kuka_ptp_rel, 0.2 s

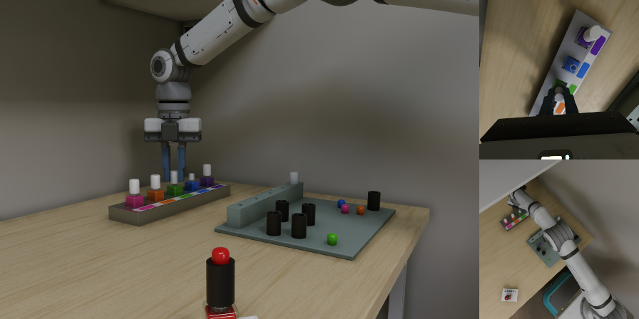R joints 6 68 48 0 64 55, 786 -80 66, -1 1 -100, -88 -48 1, 18. Torso joints 520. Camera 239 583 225, 50 -85 -14, -86 -51 1

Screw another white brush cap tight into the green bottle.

PTP_REL {A1 -0.16, A2 -0.19, A3 0.43, A4 -0.44, A5 -0.55, A6 23.77}
GRIP(13.9)
